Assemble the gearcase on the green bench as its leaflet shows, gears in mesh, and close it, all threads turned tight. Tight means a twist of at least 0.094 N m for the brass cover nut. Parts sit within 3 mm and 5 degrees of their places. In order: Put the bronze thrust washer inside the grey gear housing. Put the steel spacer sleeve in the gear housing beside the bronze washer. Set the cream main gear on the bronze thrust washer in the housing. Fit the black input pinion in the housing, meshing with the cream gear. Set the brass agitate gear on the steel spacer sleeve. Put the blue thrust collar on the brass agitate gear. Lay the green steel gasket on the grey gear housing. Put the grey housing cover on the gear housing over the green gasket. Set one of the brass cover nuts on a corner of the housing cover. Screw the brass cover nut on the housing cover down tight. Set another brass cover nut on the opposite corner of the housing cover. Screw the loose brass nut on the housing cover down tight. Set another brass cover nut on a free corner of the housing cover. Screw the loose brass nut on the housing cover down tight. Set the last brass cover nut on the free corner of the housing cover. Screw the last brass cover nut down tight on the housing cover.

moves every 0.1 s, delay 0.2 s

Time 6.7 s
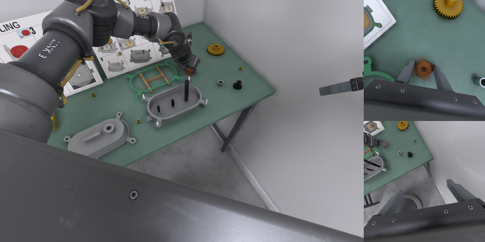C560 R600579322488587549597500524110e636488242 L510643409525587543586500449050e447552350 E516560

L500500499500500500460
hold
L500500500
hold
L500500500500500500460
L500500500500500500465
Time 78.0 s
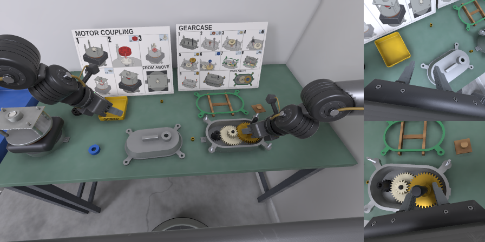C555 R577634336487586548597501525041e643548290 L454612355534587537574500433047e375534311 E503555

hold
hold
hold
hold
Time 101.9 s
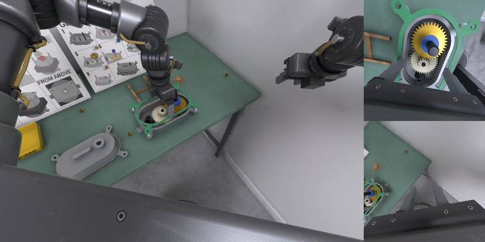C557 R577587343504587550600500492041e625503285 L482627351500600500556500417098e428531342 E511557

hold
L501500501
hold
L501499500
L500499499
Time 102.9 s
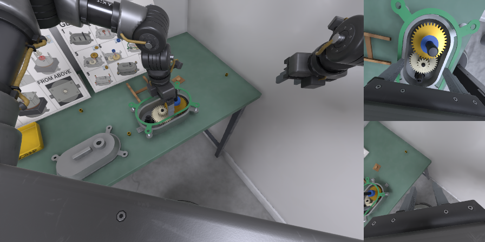C557 R577586343504586550600500492041e625503285 L482627352500600500556500417098e428531343 E511557

L499510500
L500513500
L500516500
L500512500
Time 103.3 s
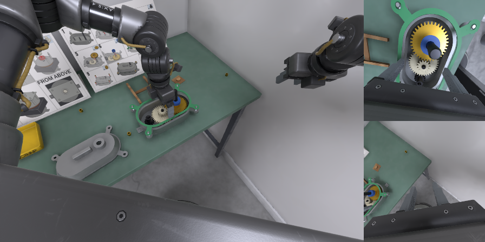C557 R577586343504586550600500492041e625503285 L482632352501600500556500417098e428534343 E511557

hold
hold
L500500499500500500490
hold
hold
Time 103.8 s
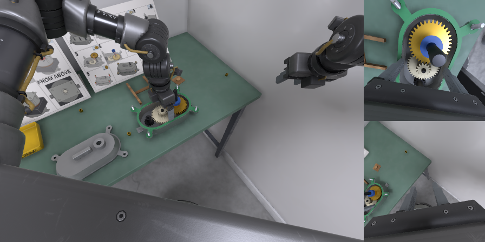C557 R577586343504586550600500492041e625503285 L482635352501600500556500417098e429536343 E511557

hold
hold
hold
L499488500
L496475500501499498500
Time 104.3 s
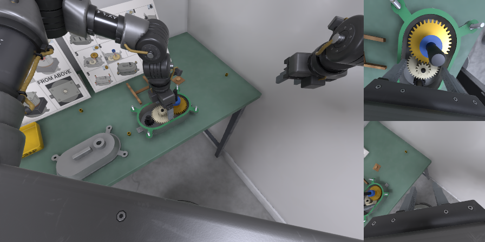C557 R577586343504586550600500492041e625503286 L482635352501600500556500417088e429536343 E511557

L486464499504498494500
L473463497507498491500
L461466496508497488500
L456471496508497488500e424488472
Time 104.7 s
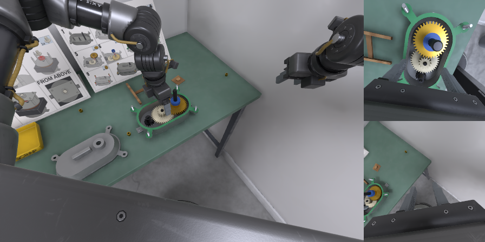C557 R576587343504587550600500492041e624503285 L478625351505600504557500418088e422531342 E511557

L453476496508497488500e422494465
L452478495508498488500
L452481494509497488500
L450485494509497488500
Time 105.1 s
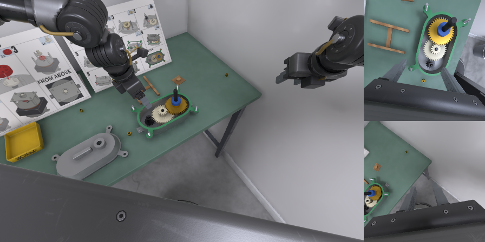C557 R577587343504586550600500492041e625503285 L462614349521597516560500420088e395526331 E511557

L451495495509497488500
L455504496508497489500
L471507497506498493500
hold
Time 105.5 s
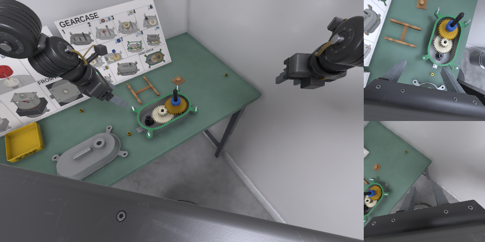C557 R577587343504586550600500492041e625503286 L443610347535589528563500422088e365534309 E511557

L500500500
hold
hold
R499498499 L499499500
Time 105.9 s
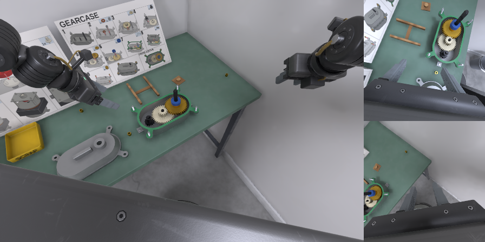C557 R577587343504586550600500492041e625503286 L437611347538586532564500423088e356540298 E511557

R499493499e500494500 L499494500e501492501
R500487500e500488500 L500487500e501485500
R501481500e500481500 L501480500e500478500
R501476500e500477499 L501476499e500477500
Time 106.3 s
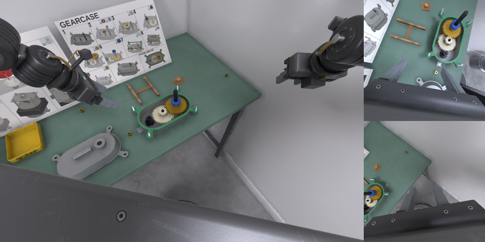C557 R577586343504586550600500492041e626504285 L437611347539586532564500423088e357540298 E511557

R500471500e500473498 L500471500e500474500
R499471500e500473498 L499471500e500475500
R499474499e500475499 L499474500e500476500
R500477500e500477500 L500477500e500477500
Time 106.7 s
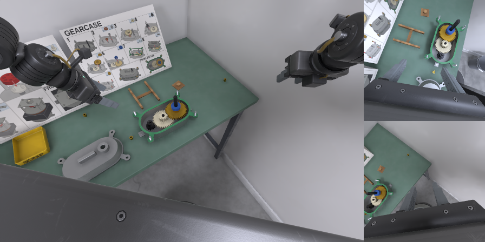C557 R577585343504586550600500492041e625504285 L437610347538587532564500423088e356540298 E511557

R501477500e500477500 L501477500e500477500
R501477500e500477500 L501477500e500477500
R500478500e500478501 L500478499e500477500
R500478499e500478500 L500478499e500477500
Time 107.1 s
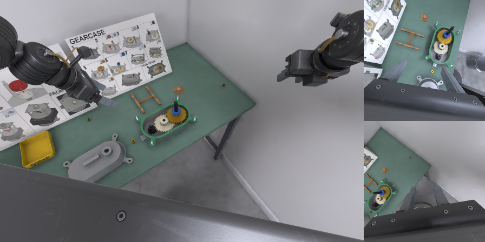C557 R577585343504586550600500492041e625503285 L437609347538586532564500423088e356540298 E511557

R500478500e500478500 L500477500e500477500
R500478500e500478500 L500479500e500478500
R500478500e500478500 L500478500e500478500
R500478500e500478500 L500478500e500478500
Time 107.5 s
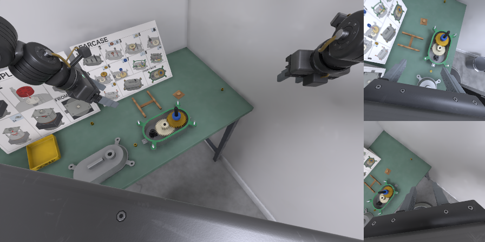C557 R577585343504586550600500492041e625503285 L437609347538586532564500423088e357539298 E511557

R500479500e500479501 L500479500e500479500
R500482500e500480502 L500483500e500480501
R500488500e500485503 L500488500e500484501
hold
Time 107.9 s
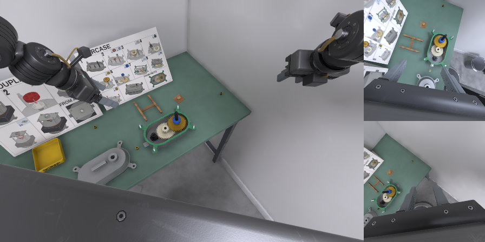C557 R577585343504586550600500492041e625503285 L437610347538587532564500423088e356539298 E511557

hold
R500500500
hold
hold
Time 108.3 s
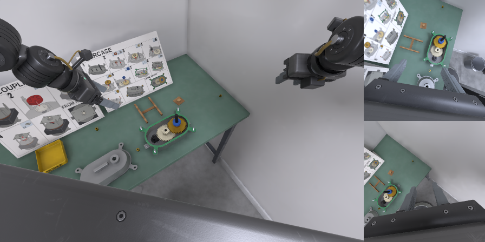C557 R577587343504587550600500492041e625503286 L437611347538587532564500423088e357539298 E511557

L491512482496500504500
L481526465492501509478
L475536454490501512500
L475536454491501512460
L475536455491501512500
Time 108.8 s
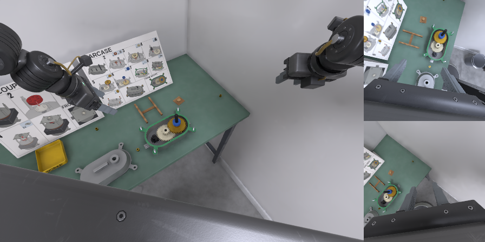C557 R576587343504586550600500492041e625503286 L434616340534590528564500423085e356540297 E511557

L476537456490501513473e504507508
L476538457490502513500e507507512
L478539459490502513500
L479543463490501513500e512522519
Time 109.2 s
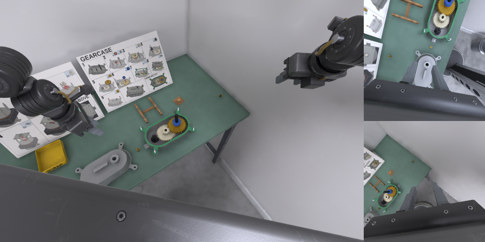C557 R577587343504586550600500492041e625503286 L425631323519597516563500422031e356544297 E511557

L482543468491501512500e516525522
L489530481494500507500
L495513492
hold
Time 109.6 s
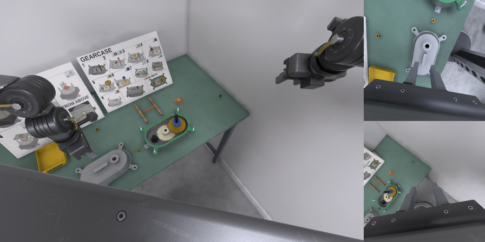C557 R576587343504586550600500492041e625503286 L416649307501600501561500421029e361552306 E511557

hold
hold
L500515501
L500530501500501501500e503523502
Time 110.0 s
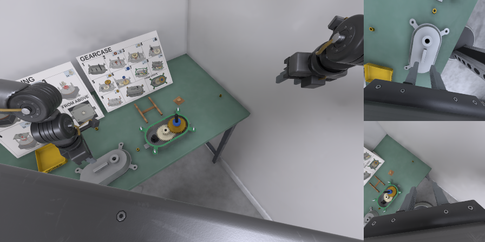C557 R577586343504586550600500492041e625503286 L416650306500600500561500421029e361552306 E511557

L499540500e505528502
L500539500
L500538500
L500535500
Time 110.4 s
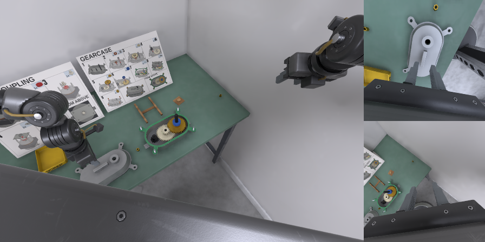C557 R576586343504586550600500492041e625503285 L415659306499600500560500420029e362559306 E511557

L500530500
L500523500
L500515500
L500507500
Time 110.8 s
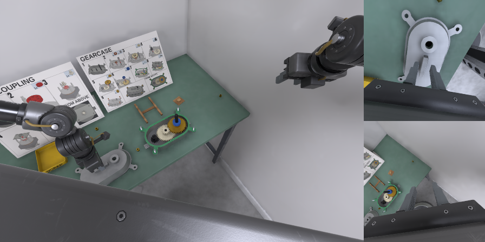C557 R577587343504586550600500492041e625503286 L415673306499600500560500420029e365567307 E511557

L500502500
hold
hold
L501500500500500500471
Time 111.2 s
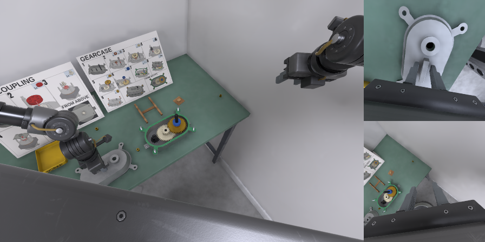C557 R577587343504586550600500492041e625503286 L415678306499600500560500420029e365570307 E511557

hold
hold
hold
hold
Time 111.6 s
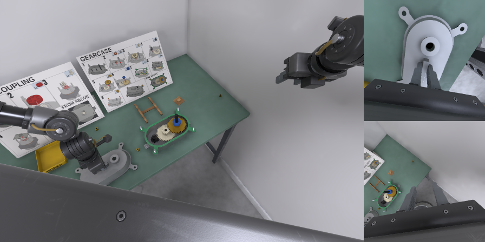C557 R577587343504586550600500492041e625503286 L415678306499600500560500420013e366570307 E511557

hold
L500487499
L501472500
L508457506
L517452511e509473518
L529452519500501500500
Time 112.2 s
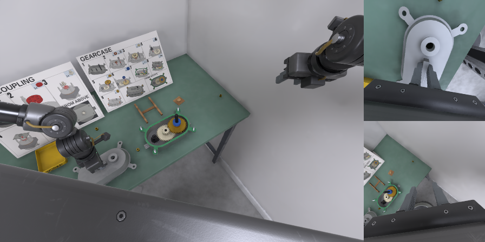C557 R577587343504587550600500492041e625503285 L416671306500600500560500420013e365568307 E511557

L537457524
L544463530500502500500
L547470531
L549474532501502500500
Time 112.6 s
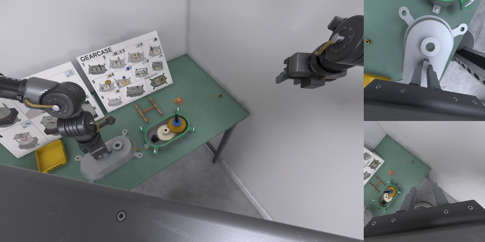C557 R577586343504586550600500492041e625503286 L427654314500600499560500420013e371558317 E511557

L549476531
L550478532
L550480533501501499500e547481523
L550484533501502499500
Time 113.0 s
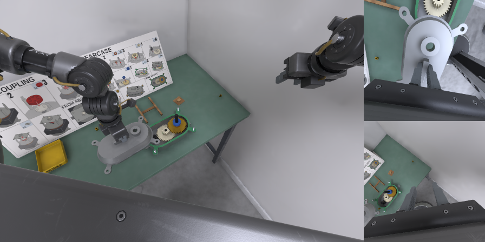C557 R577587343504586550600500492041e625503285 L445645326499600500558500419013e389551331 E511557

L551486533
L551489533
L550492533500501500500
L546502530
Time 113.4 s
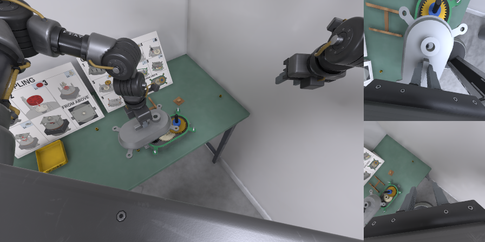C557 R577587343504586550600500492041e625503286 L465640339500600500557500418013e408546339 E511557

L539514524501501499500
L524525515501501499500
L508530506
L499522500
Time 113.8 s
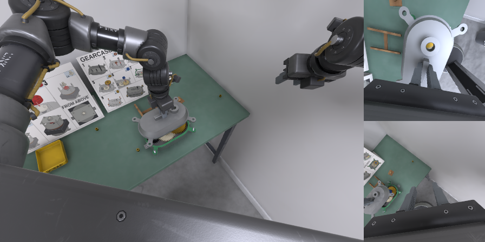C557 R576587343504586550600500492041e625503286 L481643351500600500556500417013e425547344 E511557

hold
hold
hold
hold
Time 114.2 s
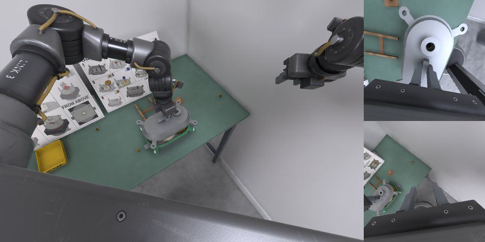C557 R577587343504587550600500492041e625503285 L483650351500600500555500417013e429554344 E511557

hold
L499502501500499501500
L499507501
L499511500
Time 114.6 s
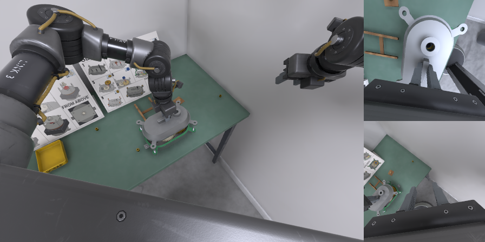C557 R576587343504587550600500492041e625503286 L482650351500600500555500417013e429554344 E511557

L500513499
L500515499
L500517499
L500515500
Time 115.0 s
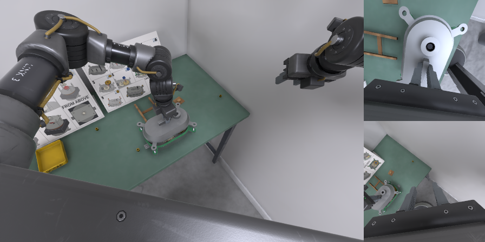C557 R577587343504586550600500492041e625503286 L482655352499600500556500417013e430557344 E511557

L500514500
L500513500
L500513499
L500508499
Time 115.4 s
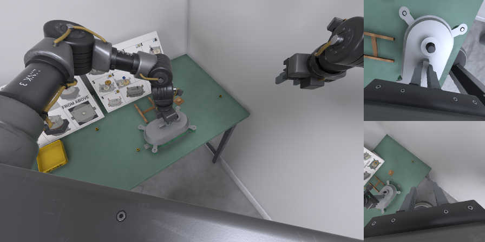C557 R577587343504587550600500492041e625503286 L482662352499600500556500417013e431561343 E511557

hold
hold
L500501500500500500510
L500501500500500500509
hold
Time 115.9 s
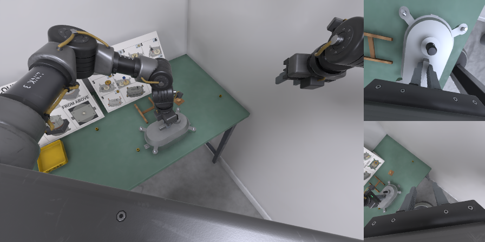C557 R577587343504586550600500492041e625503286 L482665352499600500556500417013e432564343 E511557

hold
hold
hold
L500487499e499489502
L498474498e495479503
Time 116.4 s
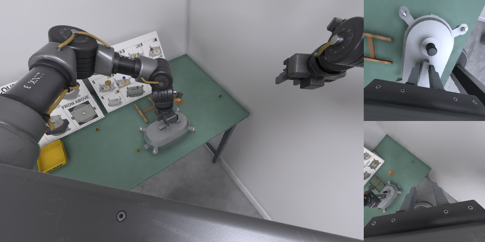C557 R576587343504586550600500492041e625503286 L482665352499600500556500417022e432564343 E511557

L488466493500499500500
L476469485
L462482477500498500500
L454497472500498500503
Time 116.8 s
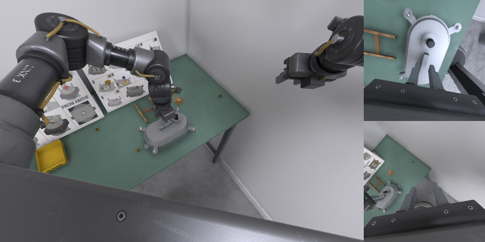C557 R576587343504586550600500492041e625503286 L479656350499600500557500418022e429558344 E511557

L451511470
L453519471499499500500
L458528473499498500500
L462535476500498500500
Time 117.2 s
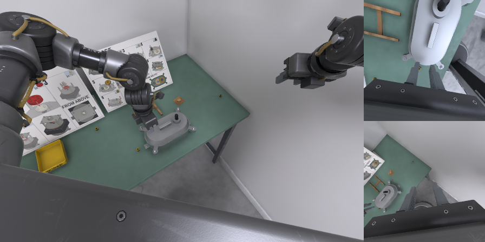C557 R577587343504586550600500492041e625503286 L463655340500600500558501419025e412556341 E511557

L470544481500498500500e476527486
L479546486e485531487
L489533493500499500500e493522492
L496514497e496510496
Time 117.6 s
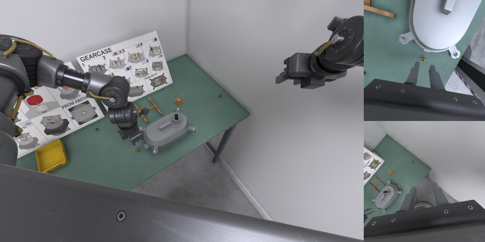C557 R577587343504586550600500492041e625503286 L449670331500600500560500420025e399565335 E511557

Le499500500
hold
hold
L500512501
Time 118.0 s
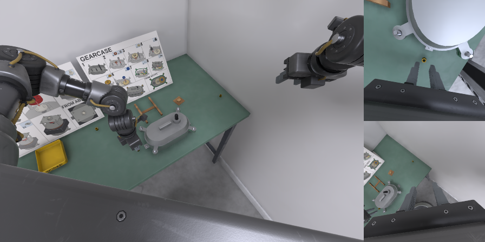C557 R577587343504587550600500492041e625503285 L447675329500600500561500421025e397570332 E511557

L500525501
L499529501
L500522501
L501513501
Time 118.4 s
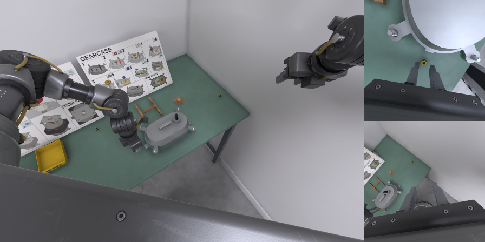C557 R577586343504586550600500492041e625503286 L447681330500600500561500421025e398573332 E511557

L500507499
hold
hold
hold
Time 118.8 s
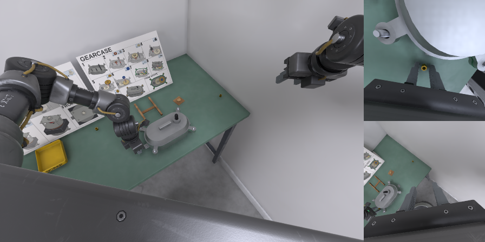C557 R576586343504586550600500492041e625503286 L447686330500600500561500421025e399578331 E511557

L500500501500500500474
hold
L501500500
hold
hold
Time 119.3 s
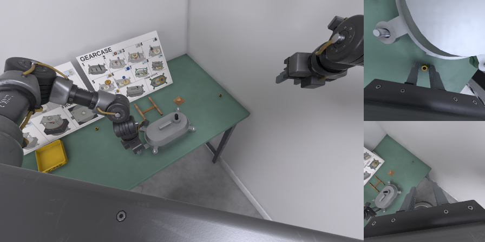C557 R577586343504586550600500492041e625503285 L447686330500600500561500421013e399578331 E511557

hold
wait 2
L500488500
L500476500500499500500
L504465499500495500500
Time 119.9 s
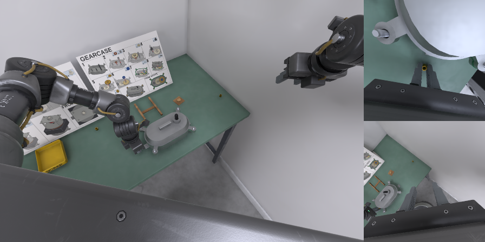C557 R577586343504586550600500492041e625503285 L447686330500600500561500421012e400578331 E511557

L510462496500490500500e503476508
L519461493500485500500
L528463491500483500500
L534468489499482500500
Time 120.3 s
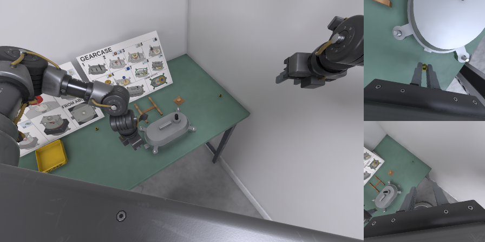C557 R577587343504586550600500492041e625503286 L450673329500600501568500426012e398571333 E511557

L537474488499482500500
L537487488499482500500
L534500488500479501500
L522505492500465501500
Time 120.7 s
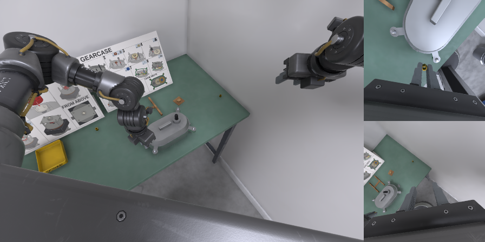C557 R576587343504586550600500492041e625503286 L464661324501600500585499447012e412565339 E511557

L510503497500451500500e510506501
L501500500500441499500e499503499
L499500500500439499500
L499500500500439500500e499503499
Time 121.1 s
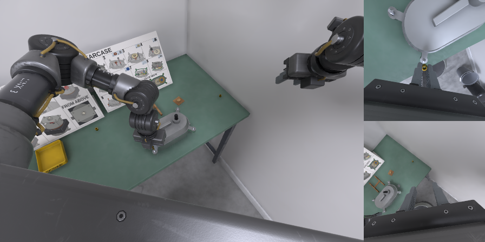C557 R576587343504586550600500492041e625503286 L470663323500600500600500493012e418568340 E511557

L500500500500439501500e504495502
L501500500500439501500
L501500500500439500500e501500500
L500500499500438500500
